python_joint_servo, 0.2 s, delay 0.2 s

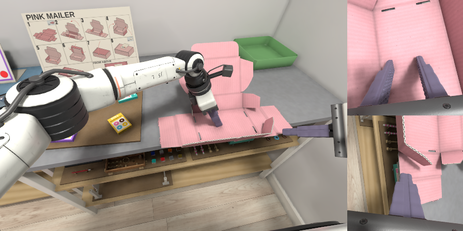R joints -21 39 45 124 -106 88 -84, 379 -420 847, 57 29 -77, 82 -22 52, 0. L joints 84 -13 -95 49 -76 60 -35, 494 -224 819, -2 -46 -89, -100 5 0, 44. Torso joints 293. Base. Head -9 49. Camera 146 -11 1259, 65 -10 -75, -15 -99 0
right.servo_j([-0.372, 0.680, 0.789, 2.162, -1.852, 1.544, -1.463])
right.gripper.move(0.000)
left.servo_j([1.464, -0.232, -1.664, 0.853, -1.330, 1.042, -0.619])
left.gripper.move(0.044)
torso.move(0.293)
base.move(0.000, 0.000, 0.000)
head.move(-0.149, 0.850)

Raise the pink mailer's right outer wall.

right.servo_j([-0.474, 0.463, 0.756, 2.189, -1.929, 1.419, -1.613])
left.servo_j([1.452, -0.242, -1.672, 0.839, -1.331, 1.045, -0.630])
torso.move(0.291)
